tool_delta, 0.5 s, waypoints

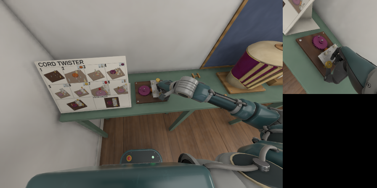R 122 531 331, 0 100 0, -45 0 89, 20, tips 16 23 106, 17 71 108, 6 44 74, -10 40 66, -22 39 59. Base. Camera 1361, 0 85 53, 100 0 0

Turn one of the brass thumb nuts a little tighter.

R501501507500500500498t501503500i500497500m500500499r500500500l500501499 B500500500
